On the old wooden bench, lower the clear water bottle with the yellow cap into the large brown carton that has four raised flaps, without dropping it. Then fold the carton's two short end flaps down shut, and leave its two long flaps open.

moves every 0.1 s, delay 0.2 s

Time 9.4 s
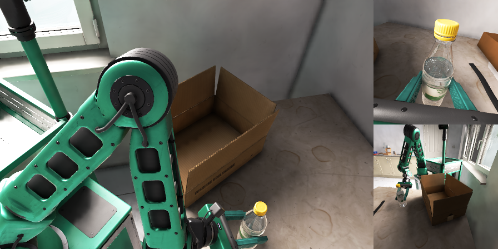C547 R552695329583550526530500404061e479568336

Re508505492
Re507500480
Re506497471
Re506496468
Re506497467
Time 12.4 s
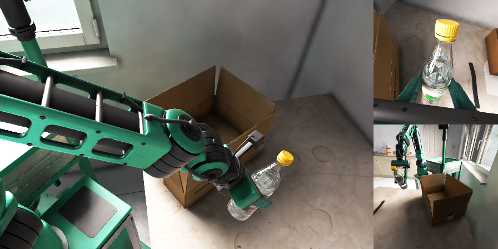C547 R545652337548586519537500407060e424535306

R486467524492495517500
R485473527492495517500
R483478530492495517500
R481483534492495516500
R479488537491495516500
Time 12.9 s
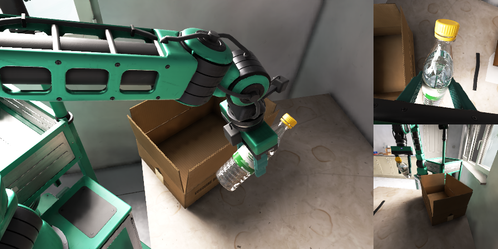C547 R538636349518598508544500410060e430536310

R478494540491495516500
R478500543491495516500
R478504542491494515500
R477507544491494514500
R476508545491495513500
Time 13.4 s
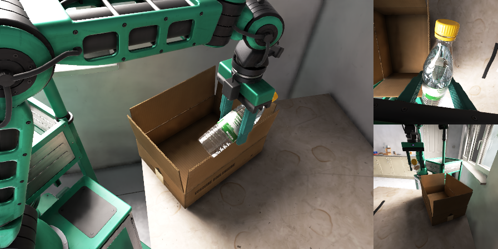C547 R527633368490599494552500414060e445543326

R477509545491495512500
R475511548490494513500
R476513547490495512500
R477514544492496511500
R480513539494497509500
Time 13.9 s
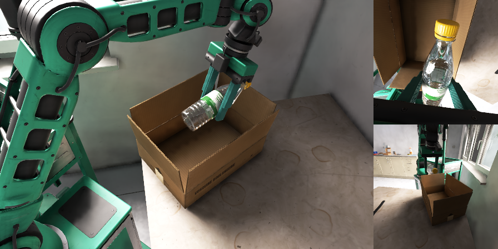C547 R515638391469592477559499420060e451557357

R486509527496498506500e515528527
R492506518497499504500
R496502507
R499499501
hold
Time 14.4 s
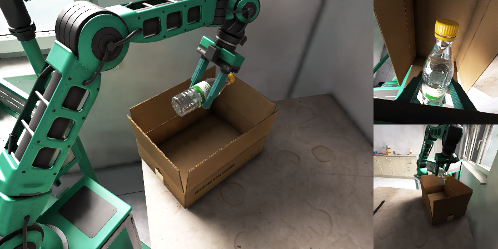C547 R510644404461586469562500422060e454568370

hold
hold
hold
R499499500
hold
